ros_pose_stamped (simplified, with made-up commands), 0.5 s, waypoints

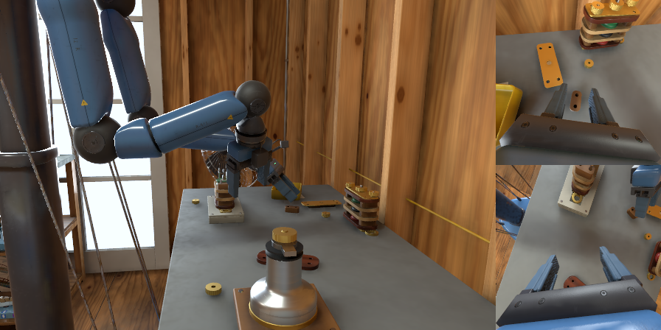R 428 -128 1006, 1 39 -92, 86 46 20, 78. L 596 79 916, 65 -29 -71, -40 -92 0, 42. Base. Camera 312 -972 1227, 13 97 -20, 99 -14 0
right_pose: {position: {x: 0.4279, y: -0.1281, z: 1.0065}, orientation: {x: -0.487, y: -0.851, z: -0.174, w: 0.095}}
right_gripper: {position: 0.0777}
left_pose: {position: {x: 0.5964, y: 0.0790, z: 0.9159}, orientation: {x: 0.904, y: -0.190, z: 0.375, w: 0.079}}
left_gripper: {position: 0.0421}
base: {forward: 0.0000, left: 0.0000, turn_left: 0.000}

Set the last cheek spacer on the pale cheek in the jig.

right_pose: {position: {x: 0.4280, y: -0.1282, z: 1.0064}, orientation: {x: -0.487, y: -0.851, z: -0.174, w: 0.095}}
left_pose: {position: {x: 0.5956, y: 0.0799, z: 0.8796}, orientation: {x: 0.904, y: -0.191, z: 0.375, w: 0.079}}
base: {forward: -0.0001, left: 0.0000, turn_left: 0.000}
